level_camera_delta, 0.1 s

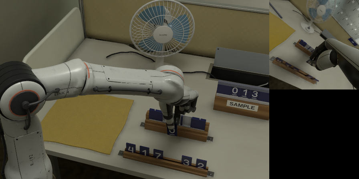R 119 887 984, 5 100 -1, 31 -1 95, 0, tips 22 56 176, 34 77 178, 10 77 177, -15 60 79, -31 60 72. Base. Camera 1046, 0 60 80, 100 1 0

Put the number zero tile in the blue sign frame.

R496498547499500495500t502514495i498493497m499493497r500500500l501499500 B500500500
